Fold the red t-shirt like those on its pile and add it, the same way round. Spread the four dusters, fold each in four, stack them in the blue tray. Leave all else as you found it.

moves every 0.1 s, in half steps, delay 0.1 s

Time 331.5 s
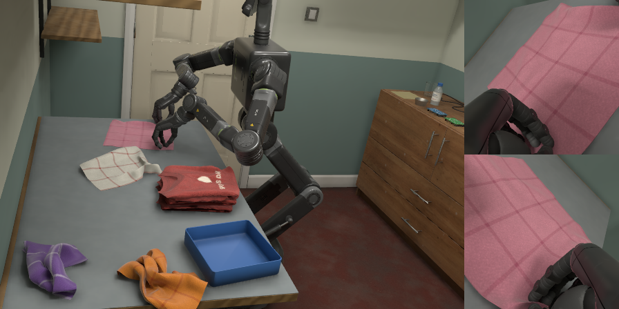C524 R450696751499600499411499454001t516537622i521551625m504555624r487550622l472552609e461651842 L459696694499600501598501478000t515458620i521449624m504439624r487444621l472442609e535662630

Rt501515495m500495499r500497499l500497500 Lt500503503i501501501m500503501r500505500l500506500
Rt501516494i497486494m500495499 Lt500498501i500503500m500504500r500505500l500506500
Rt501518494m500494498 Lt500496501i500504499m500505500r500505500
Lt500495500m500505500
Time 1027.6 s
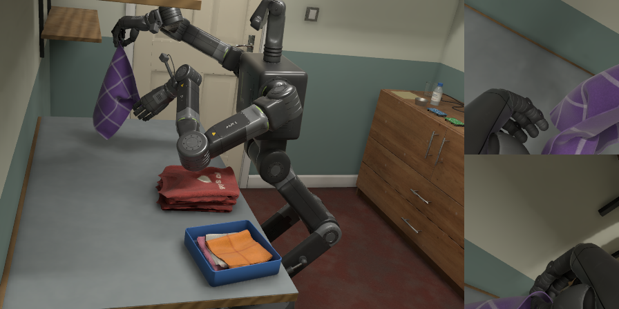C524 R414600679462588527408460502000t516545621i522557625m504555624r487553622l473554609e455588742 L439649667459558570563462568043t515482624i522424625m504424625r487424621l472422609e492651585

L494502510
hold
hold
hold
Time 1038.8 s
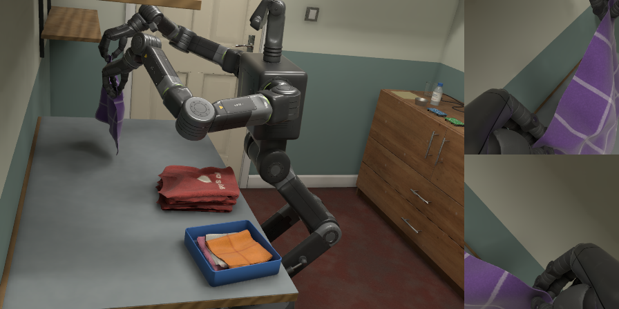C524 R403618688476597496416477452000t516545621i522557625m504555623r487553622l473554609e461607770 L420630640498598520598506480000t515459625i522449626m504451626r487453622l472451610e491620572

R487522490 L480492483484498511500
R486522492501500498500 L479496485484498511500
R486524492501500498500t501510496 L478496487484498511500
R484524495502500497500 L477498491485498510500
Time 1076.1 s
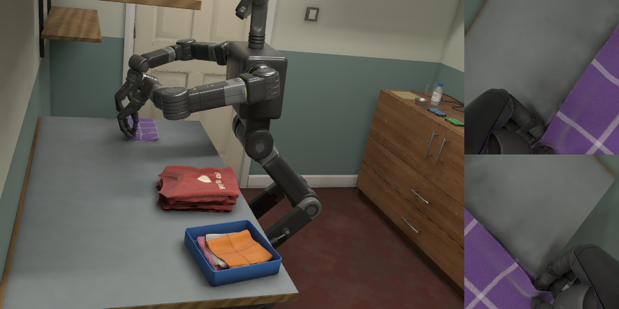C524 R410694764529595508415529455000t516545621i522557625m504555623r487552622l473554609e462630834 L424694707528595491596471498000t514458624i521448626m504451626r487453622l472451610e471634640

R494496494t499486503i499505500m500507502r500508500l500507500 L493498500t501509500i500491499m501489499r500487501l500488500
R494496494t500486503i500506500m500507501r500508500l500507500 L493498500t501504500i500497499m500495499r500495500l500495500
R494496494t500489501i500508500m500507500r500509500l500508500 L494496499t501509500i500492499m500492500r500493500l501494499
R494496494t500496500i500504500m500503500r500505500 L494496499t500504500i500497500m500497500r500497499l500496500
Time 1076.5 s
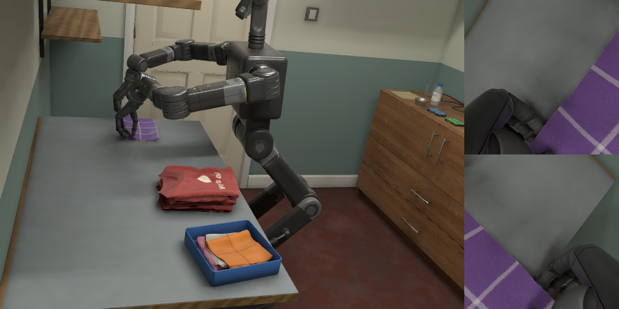C524 R408694763529595508416529455016t515531625i521562625m504562625r487561622l473563609e461630833 L422694707529595491596471498006t515463624i521442625m504442625r487442622l472441610e470634641

R496498495t500494500i500506500m500506500r500507500l500508500 L494496499t500509500i500492500m500492500r500492500l500491500
R493498496t500496500 L492498498t500509500i500491500m500491500r500491500l500491500
R487498495 L487498495i500492500l500492500
R482496494 L483498493l500495500
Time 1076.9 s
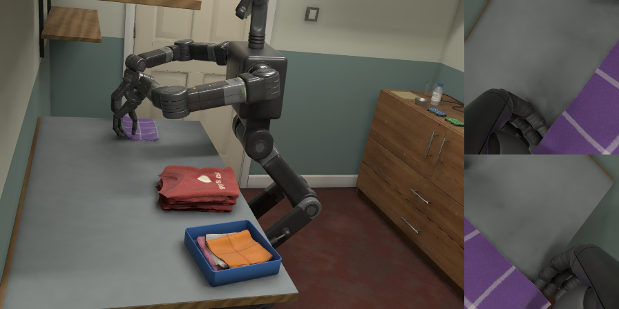C524 R406694762529595508415529455029t515525625i521569625m504569625r487570622l473572609e460631831 L420694707529595491596471498027t515474624i521432625m504432625r487432622l473431609e470634642

R480496495 L482496492
R481492496 L482492492
R481484496 L483484490
R483476497 L486476492500500500500
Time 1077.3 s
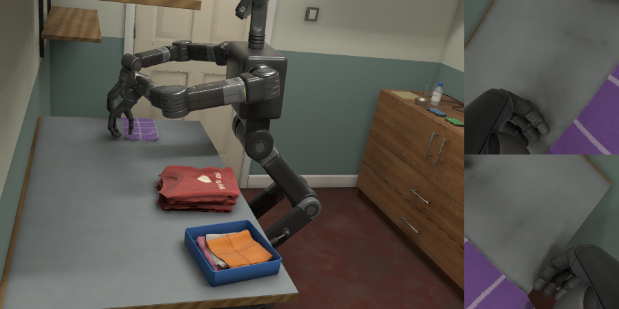C524 R402693762529595508416530455029t515525625i521569625m504569625r487570622l473572609e458631830 L416693706529595491596471498030t515475624i521431625m504431625r487431622l472428609e470634642

R488470497 L490470494
R495472497 L493474496e496480502
hold
hold
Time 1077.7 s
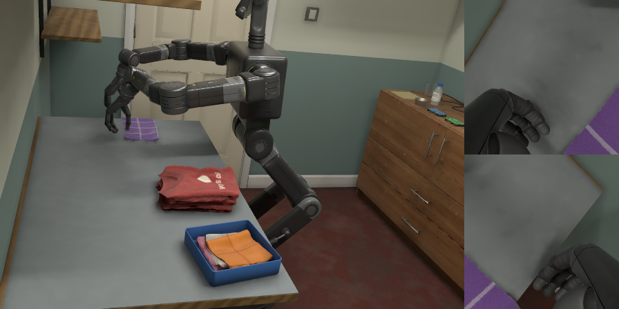C524 R399688761529595508415529455029t515525625i521569625m504569625r487570622l473572609e457629828 L413688705529595491596471498030t515475624i521431625m504431625r487431622l472428609e469630643

R503498499
hold
R503496499499498502500 L504496498t500501500r500499500
R502492501497494505500 L507492492501500503500
R502488504495490509500t500499500i500501500m500501500 L510486487502498504500
R506486506493486512500 L512482484503498506500
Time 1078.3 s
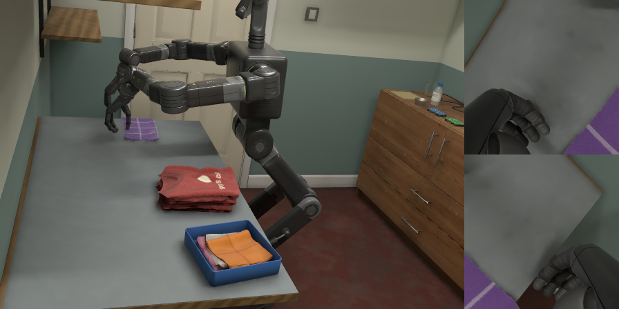C524 R399688762528596507416528454029t515525625i521569625m504569625r487570622l473572609e457629829 L414688704528595491596471498030t515476624i521431625m504431625r487430622l472428609e469630642

R508486507491484515500i500501500r500501500l500501500 L513480482503498506500
R507486509490484517500 L515480479502498508500
R507486509492482518500t500499500i500501500m500501500r500501500l500501500 L518480478502500508500
R508488510492480518500r500501500 L519482476502500508500
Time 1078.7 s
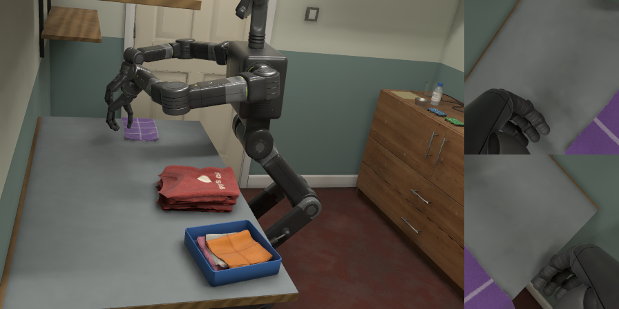C524 R400685763516599504420515442031t515524625i521570625m504570625r487571622l473573609e463628835 L416684700523597493597477499031t515476624i521431625m504431625r487430622l472428609e472629634

R509488512489480519500t500499500i500501500r500501500l500501500 L520480474502498508500
R509490512488480521500 L521480473502498508500
R511492513488478521500t501499500i500501500m500501500r500501500l500501500 L522480474504498509500
R512496512487476518500 L523480472504498509500
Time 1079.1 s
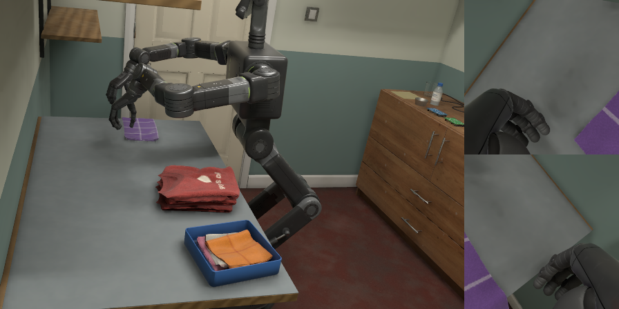C524 R401684765502600498428500431033t514523624i521571625m504571625r487572622l473573609e470628841 L420681695517598495599483499031t515476624i521431625m504431625r487430622l472428609e476628627

R512498514486474515500t500498500i500501500m500501500r500501500l500501500 L525482470503498506500
R513500517483472513500 L527482470501498505500
R513502522481472509500i500501500m500501500r500501500l500501500 L530482469501498505500
R515506523481472509500t500499500 L533482468502498508500e528488461
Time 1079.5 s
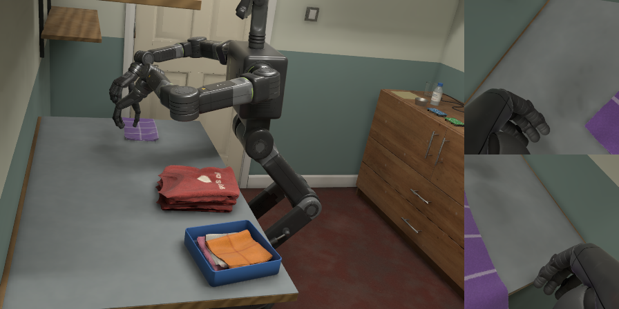C524 R403684768493599486443485419036t515521624i521572625m504572626r487573622l473574609e477627846 L424677690512599497599488501031t515476624i521431625m504431625r487430622l472428609e481627619

R517508522481470509500i500501500m500501500r500501500l500501500e521502512 L534482467502498508500
R521512524479468508500 L536484466501498505500
R519512523479468508500t500499500i500501500m500501500r500501500l500502500 L538484467501498505500
R520514521479468508500 L538488467501498505500
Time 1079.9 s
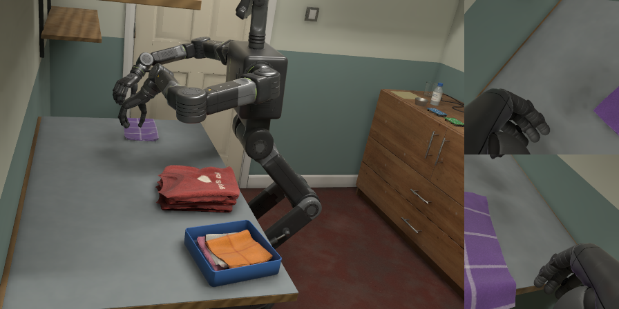C524 R405685772491596473460472413037t515521624i521573626m504573626r487574622l473575609e480628848 L430674684507600499600493502031t515476624i521431625m504431625r487430622l472428609e486625613

R519512518481468509500t500499500i500501500m500501500r500501500 L538488467501498505500
R518514517481470509500t500499500 L538488467501498505500
R517514515479470508500t500499500i500501500m500501500r500501500 L537490469500498507500
R516514512478472506500t500499500 L535492468500498507500
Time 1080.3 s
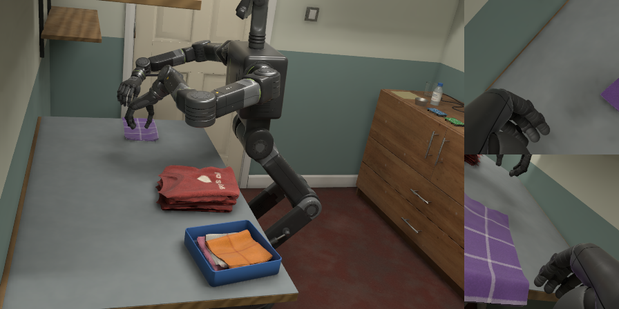C524 R409689776494589456484455412039t515520624i521574626m504574626r487575622l473577609e480634846 L438672677502600500600498503031t515476624i521431625m504431625r487430622l472428609e496625604

R514514508477474503500t500499500i500501500m500501500r500501500l499501500 L533494468501498505500
R511516504477478500500t500499500e486552473 L532494470
R512518503475480499500t500498500i500501500m500501500r500501500l500501500e486560469 L531494472501500503500
R513520501476480497500t500499500l500501500e486560464 L530496473500498504500
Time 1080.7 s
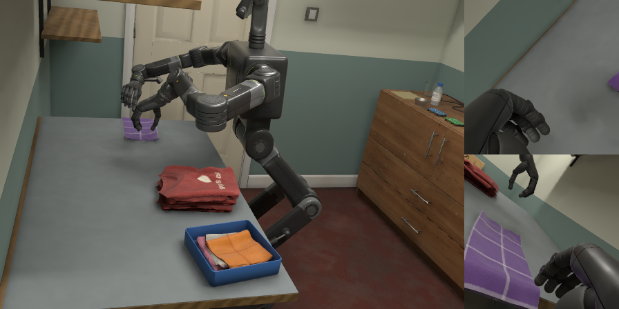C524 R412692777501580441500441420041t515519624i521575626m504575626r487576622l472577609e477644842 L444671671498600500600502505031t515476624i521431625m504431625r487430622l472428609e504625598

R513518498476480497500t500499500i500501500m500501500r500501500l500501500e482556459 L530496473
R512518495479482497500l500501500e482552457 L527496474499498502500
R511518493479482497500t500499500i500501500m500501500r500501500l500501500e480550451 L524496475500498504500
R511516493480484498500e478546450 L525498478
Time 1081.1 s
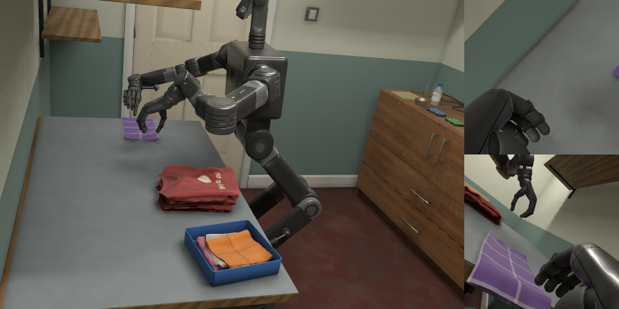C524 R414695777509570430508429430043t515518624i521576626m504576626r487576622l473578609e475652835 L449670666496600500600504506031t515476624i521431625m504431625r487430622l472428609e510625595

R510516492482484499500t500498500i500501500m500501500r500501500l500501500e478540450 L524500479501498503500
R509514493485486498500e476530451 L521498480
R506512494485488498500e474520454 L517498482499498502500
R505506496 L511496490499500502500
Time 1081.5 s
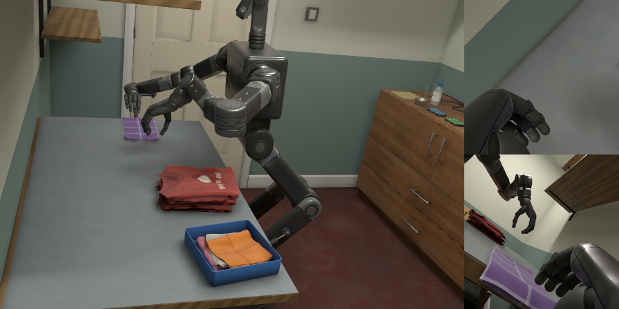C524 R416698776518560422514420441045t514517624i521577626m504577626r487577622l473579609e470660825 L453670662494600500600506507031t515476624i521431625m504431625r487430622l472428609e517624592

hold
L503498499
hold
hold
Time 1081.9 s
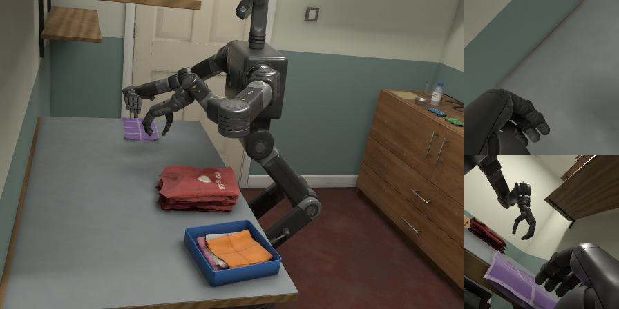C524 R417699775521557421515418445046t514516624i521577626m504577626r487577622l473580609e468661822 L454670661493600500600507507031t515476624i521431625m504431625r487430622l472428609e519624591

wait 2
R500498500
hold
R500498500500498500500
hold
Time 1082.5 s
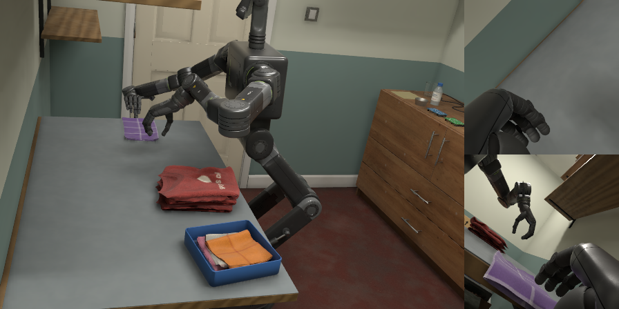C524 R417699775521557421515418445046t514516624i521577626m504577626r487577622l473580609e468661822 L454670661493600500600507507031t515476624i521431625m504431625r487430622l472428609e519624591

hold
hold
R502498497t501498500i500503500m500503500r500503500l500503500
R504500493498500499500
R506502490
